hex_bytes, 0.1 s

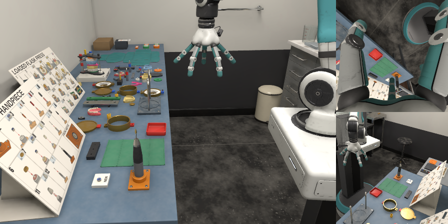R 136 294 989, 0 100 0, -10 0 -100, 158, tips 0 -90 147, 113 -36 129, 53 73 147, -53 73 147, -113 -37 129. Base. Camera 558, -1 44 90, 100 1 0

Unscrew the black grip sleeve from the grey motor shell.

8017FA8018008008000008008008008008008008008008008008008008008008008EC71B842
